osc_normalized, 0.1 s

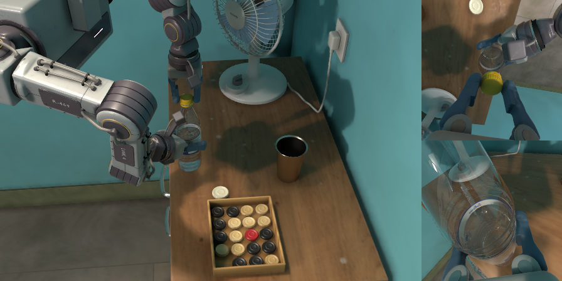R 308 39 83, 35 84 -42, 92 -39 1, 60. L 306 33 221, 0 0 -100, -95 -32 0, 30. Base. Camera 648 -805 896, -24 70 -67, 95 31 -2

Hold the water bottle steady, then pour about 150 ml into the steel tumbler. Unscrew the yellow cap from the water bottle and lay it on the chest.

[0.000, 0.000, 0.000, 0.000, 0.000, 0.000, -0.54, 0.000, 0.000, 0.000, -0.001, -0.002, 0.309, 0.44, 0.000, 0.000, 0.000]
